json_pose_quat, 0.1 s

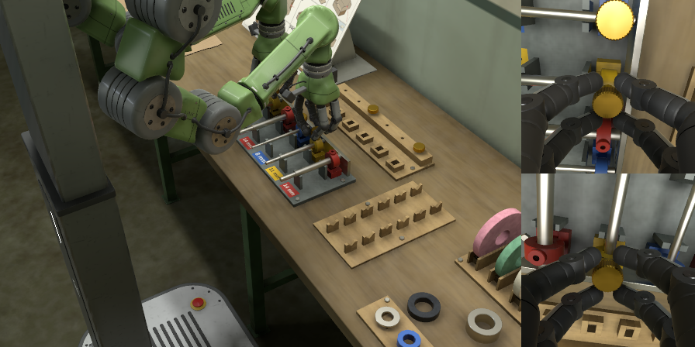R 404 -102 89, 0 0 -100, -19 98 0, 8, tips 18 -13 146, 18 12 147, -18 11 147, -18 -12 146. L 404 91 90, 0 0 -100, 100 5 0, 8, tips 19 12 146, 18 -12 146, -18 -12 147, -18 12 147. Base. Camera -245 -1126 1001, 34 68 -65, 88 -48 -4
{"right": {"position": [0.404, -0.102, 0.089], "rotation": [0.002, 0.098, -0.995, 0.001], "gripper": 0.008, "thumb": [0.018, -0.013, 0.146], "index": [0.018, 0.012, 0.147], "middle": [-0.018, 0.011, 0.147], "ring": [-0.018, -0.012, 0.146]}, "left": {"position": [0.404, 0.091, 0.090], "rotation": [0.001, -0.688, -0.725, 0.000], "gripper": 0.008, "thumb": [0.019, 0.012, 0.146], "index": [0.018, -0.012, 0.146], "middle": [-0.018, -0.012, 0.147], "ring": [-0.018, 0.012, 0.147]}, "base": [0.000, 0.000, 0.000]}

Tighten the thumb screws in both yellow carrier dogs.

{"right": {"rotation": [0.003, 0.348, -0.938, 0.002], "gripper": 0.009, "thumb": [0.019, -0.012, 0.147]}, "left": {"position": [0.404, 0.091, 0.089], "rotation": [0.002, -0.477, -0.879, 0.000]}}
